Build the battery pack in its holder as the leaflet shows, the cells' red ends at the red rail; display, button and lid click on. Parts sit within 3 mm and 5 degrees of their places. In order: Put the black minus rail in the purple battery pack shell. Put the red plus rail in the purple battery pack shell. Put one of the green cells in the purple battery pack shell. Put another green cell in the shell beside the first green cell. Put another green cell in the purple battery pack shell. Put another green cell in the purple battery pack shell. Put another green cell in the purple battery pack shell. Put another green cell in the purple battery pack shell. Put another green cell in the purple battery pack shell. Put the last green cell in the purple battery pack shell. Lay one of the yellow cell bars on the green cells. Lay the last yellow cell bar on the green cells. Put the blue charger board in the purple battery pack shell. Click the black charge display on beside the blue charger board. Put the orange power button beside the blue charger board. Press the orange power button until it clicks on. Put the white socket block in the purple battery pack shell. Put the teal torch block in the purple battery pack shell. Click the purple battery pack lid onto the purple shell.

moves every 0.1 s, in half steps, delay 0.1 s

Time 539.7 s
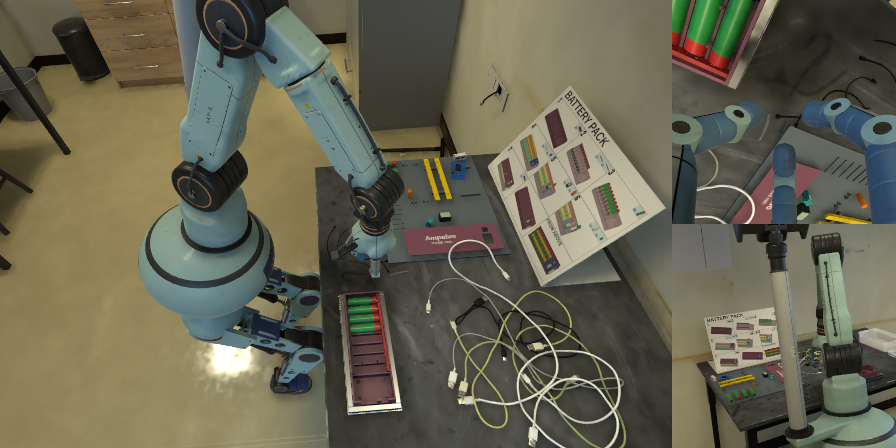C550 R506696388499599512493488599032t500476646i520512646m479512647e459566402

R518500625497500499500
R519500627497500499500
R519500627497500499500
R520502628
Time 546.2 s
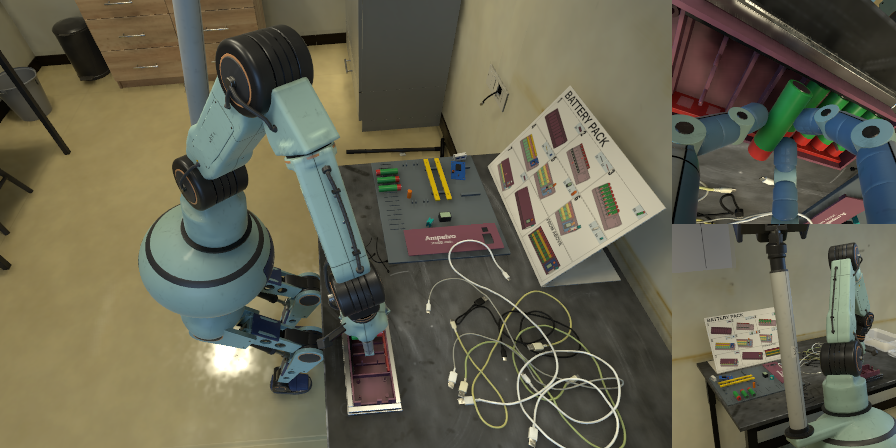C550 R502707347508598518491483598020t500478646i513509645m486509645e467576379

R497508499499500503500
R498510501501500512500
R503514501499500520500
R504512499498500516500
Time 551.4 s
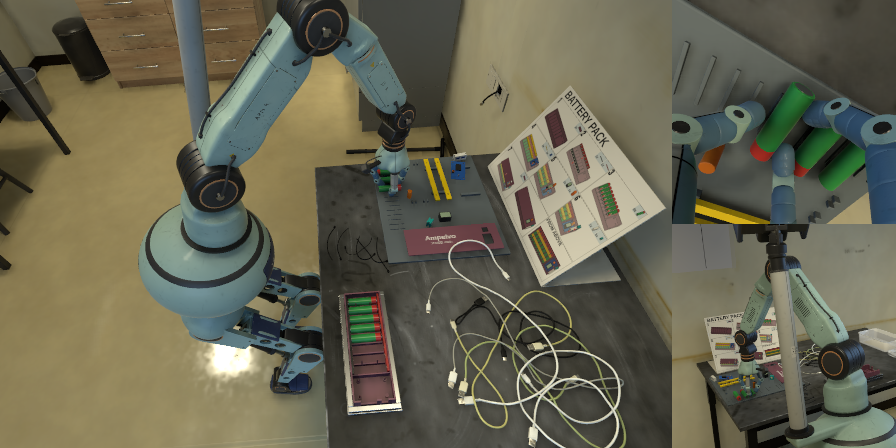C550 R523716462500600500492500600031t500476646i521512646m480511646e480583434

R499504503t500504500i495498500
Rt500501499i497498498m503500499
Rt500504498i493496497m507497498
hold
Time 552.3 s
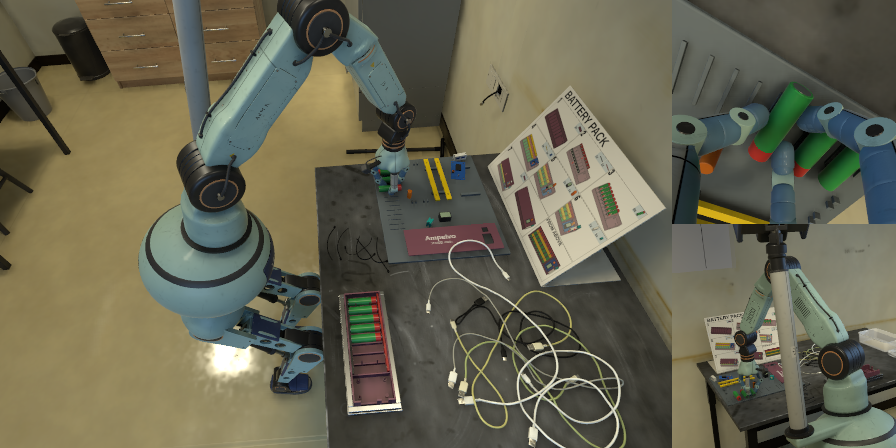C550 R523716462500600500492500600024t500479646i516510645m482509646e480583434

R498482501i499496499
R499464496t500505498m503497498
R497440485t500506498m501496499
R493430464502500499500
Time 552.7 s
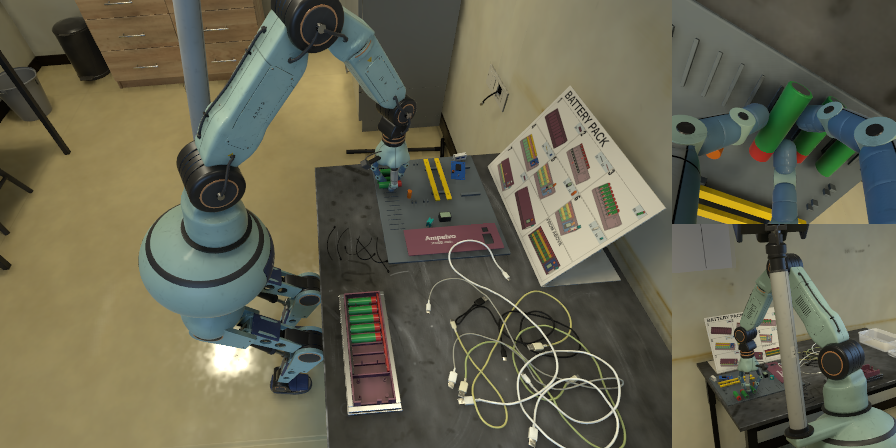C550 R523710462500600500492500600023t500479646i516509645m484510645e478581433

R489438436503500498500
R484460407503500498500
R482482385503500498500
R479496375504500499500t500505498i500496500m500495499
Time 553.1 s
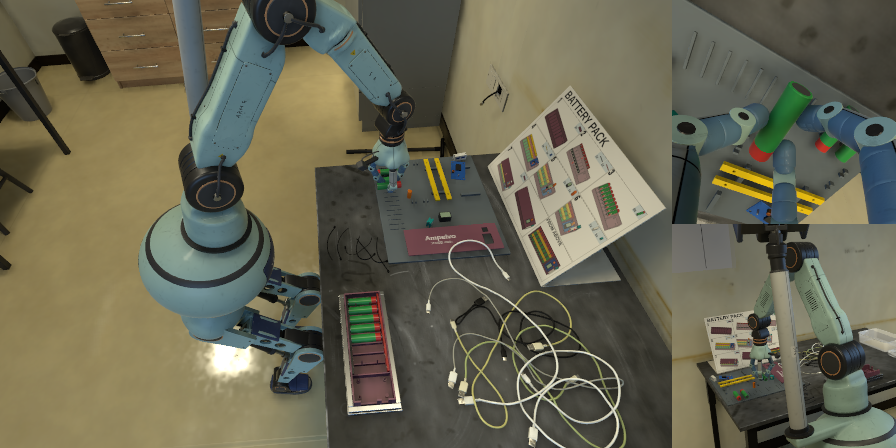C550 R520699446502600503491497600023t500479646i516509645m484510645e468571423

R476500370504500499500
R476500370503500498500
R477500367503500498500t500505498i496497497m504498498
R478500366503500498500
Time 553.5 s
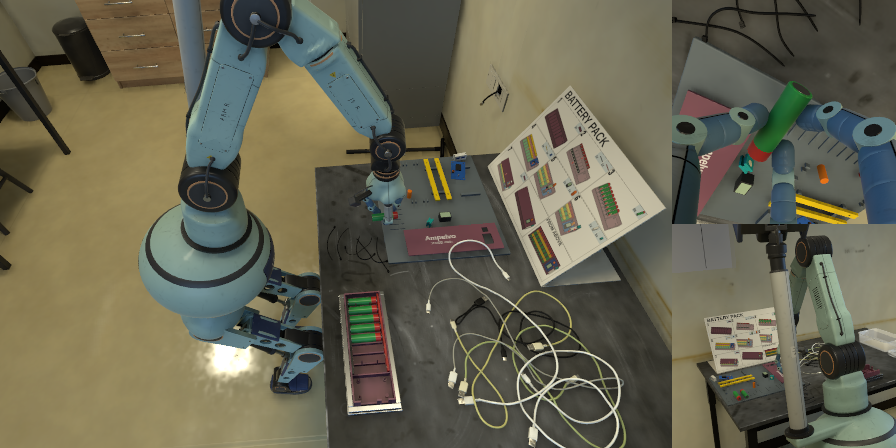C550 R515699418504600507491493599023t500479646i516509646m483509645e462567412

R478500366503500498500
R477502367503500498500i498498499m502497499
R476502370503500498500
R478502368503500498500i500497500m501497499
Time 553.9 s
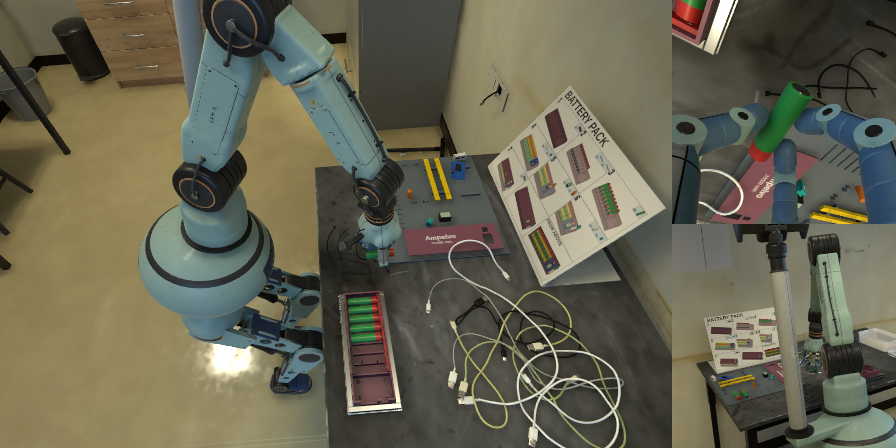C550 R510699389506599512491489599021t500479646i514510644m485510645e460566404

R477500364503500498500
R477502364503500498500
R478506368503500498500
R481514381503500498500
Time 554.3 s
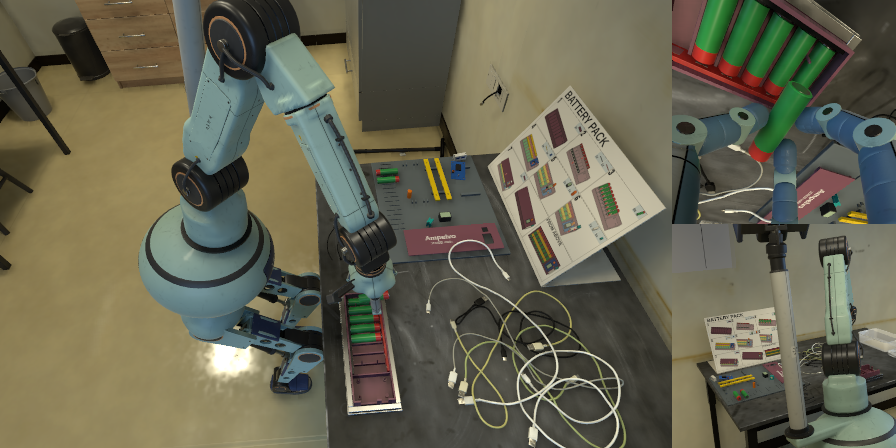C550 R506699360508598516491485598021t500479646i514509645m485510645e462569392

R485526405t500506498m500496499
R489532433500500500500
R494528461
R498518482
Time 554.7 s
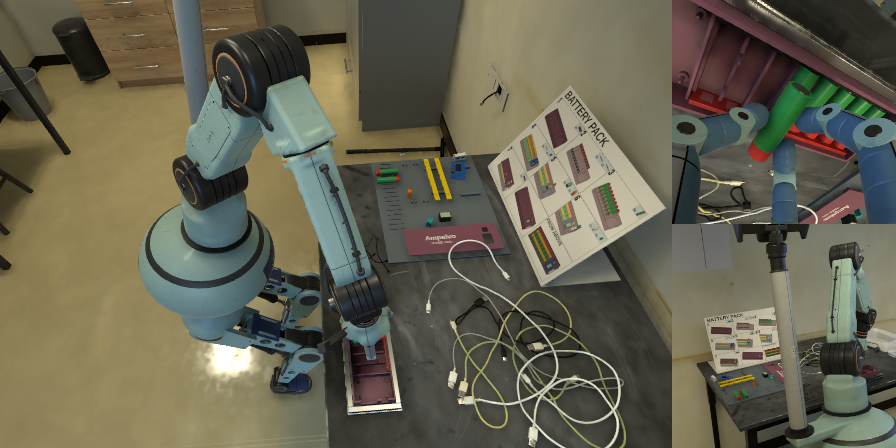C550 R503704342509598518490483598021t500479646i514509645m485509645e466575378

R499508496
hold
Rt500505498i497497498m502498499
hold
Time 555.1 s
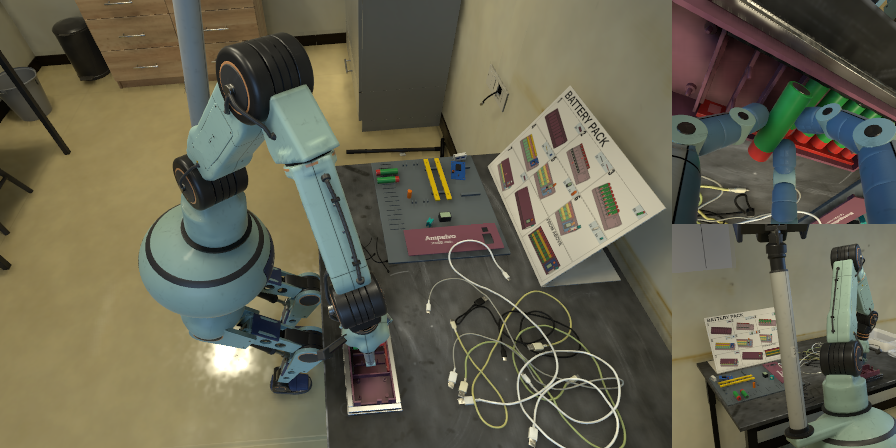C550 R502706341509598518491483598021t500479646i514509645m485509645e467577376

R500504500
R499514498
R497518499
R496510501
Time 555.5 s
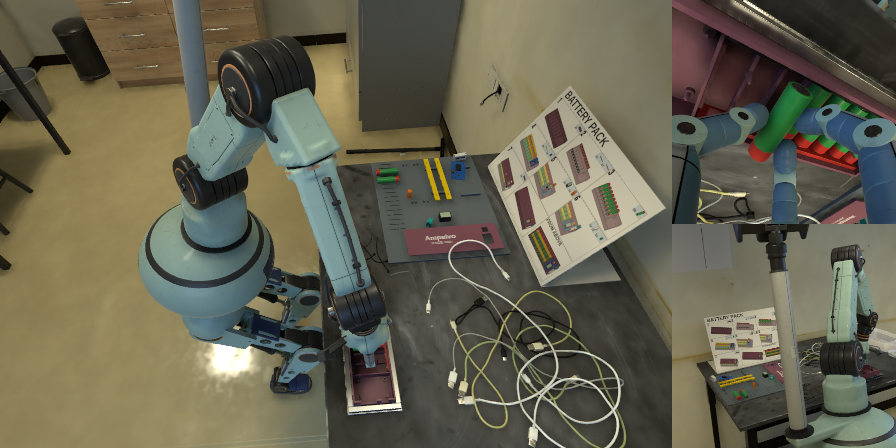C550 R502708341509598518490483598021t500479646i513509644m485510645e468578375

R496506501501502504500
R500512500500502514500
R504516499498500518500
hold
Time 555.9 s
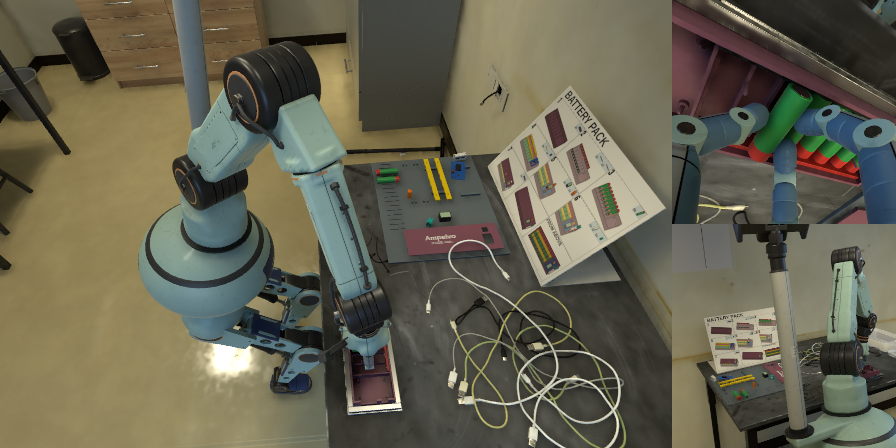C550 R502710341502598518492483598021t500479646i513510644m485510645e469579374

R500502500499500503500
hold
hold
Rt500503499i499498500m501499500
Rt500501500i500499500m500499500
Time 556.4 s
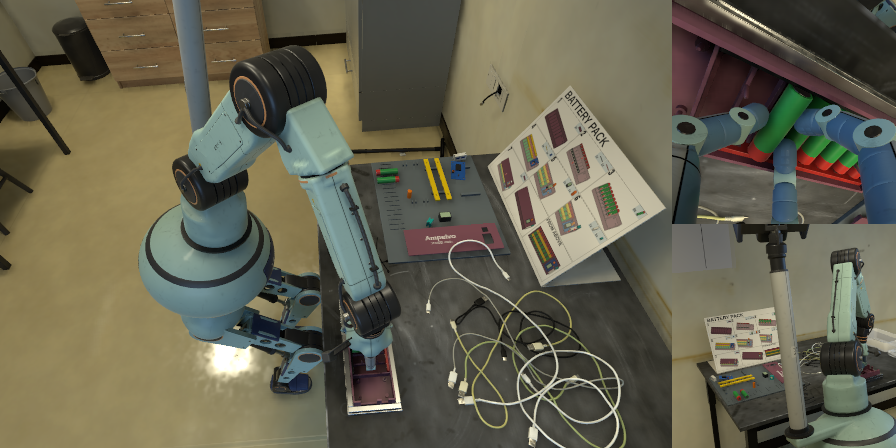C550 R502711341500599517493483598020t500479646i513510644m485510644e471581374

Rt500498500i502501500m498501500
Rt500498500
Rm498501500
Ri502501500
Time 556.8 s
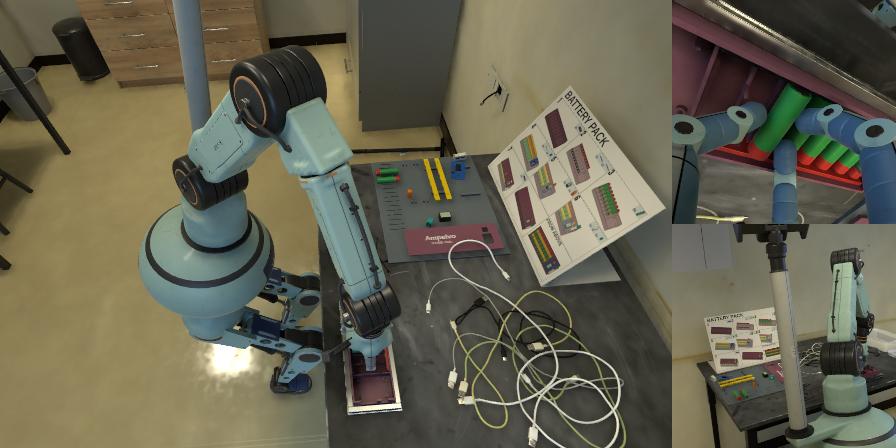C550 R502711341500599517493483598024t500477647i514510644m484510645e471581374

R500498500
R500496500
R500490500i503501501m498501501
R500480500t500499500i504501502m497501502
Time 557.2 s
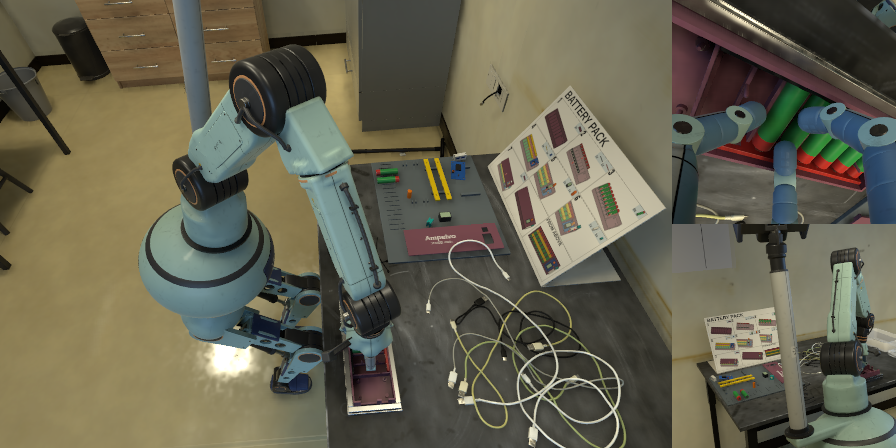C550 R502710341500599517493483598026t500477647i516511644m483511645e471580374

R502464506
R503444519i503500501m498501501
R507438543498500501500m498500500
R512452576497500502500
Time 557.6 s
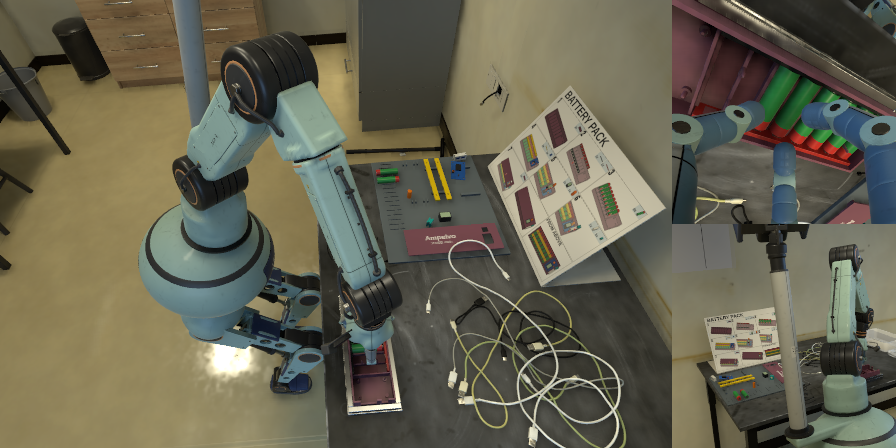C550 R502703343500599517493483598031t500476647i520512646m480512646e468576378

R517474602497500502500m499500500
R519490619497500499500
R522496632497500499500
R522500634497500499500
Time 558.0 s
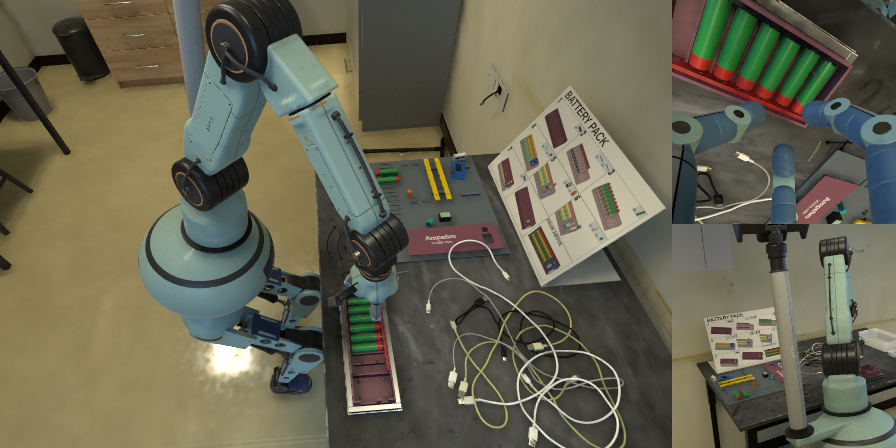C550 R505696363499599514493486599032t500476647i521512646m479512646e462569393

R521502633497500499500
R522500634497500499500
R522500632497500499500
R523500636497500499500
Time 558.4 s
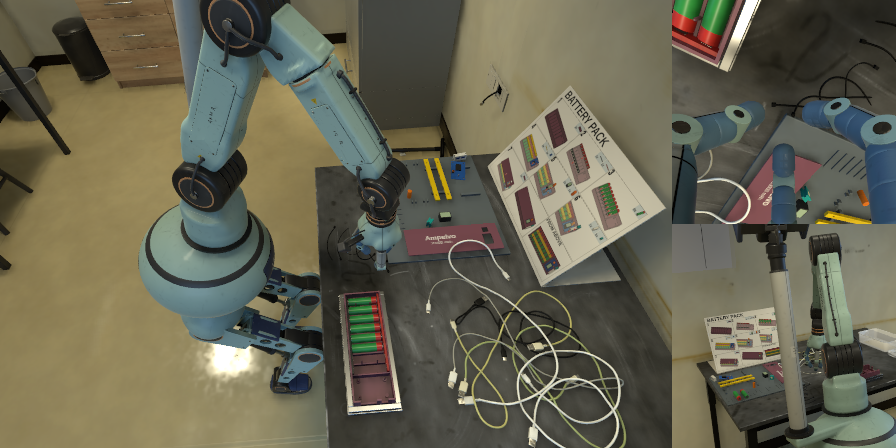C550 R510696396499600509493491599032t500476647i521512646m479512646e459566407

R522500634497500499500
R522500634497500499500
R523502636497500499500
R523506633497500499500
